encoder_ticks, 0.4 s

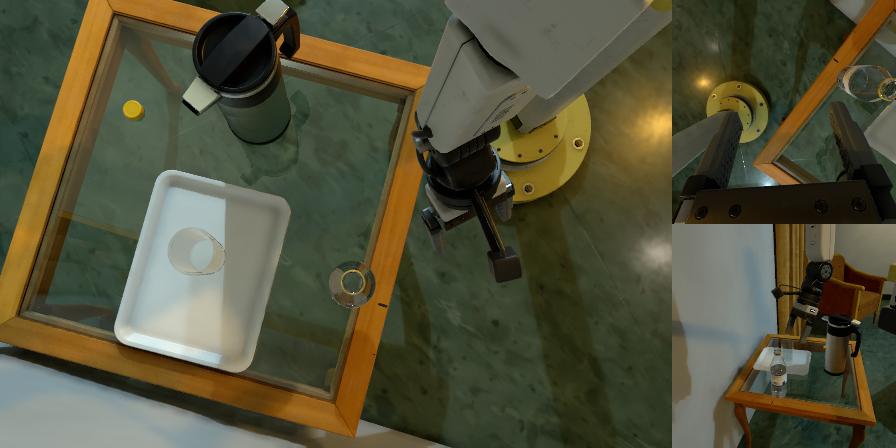R joints -16 53 129 -74 -26 1, 375 161 811, -4 43 -90, 100 -2 -5, 68. Camera 545 161 1543, -6 -10 -99, -88 47 0
1862,2656,3519,1210,1751,2060,68

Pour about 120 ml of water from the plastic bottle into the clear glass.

1949,2900,3412,1561,1468,2052,68
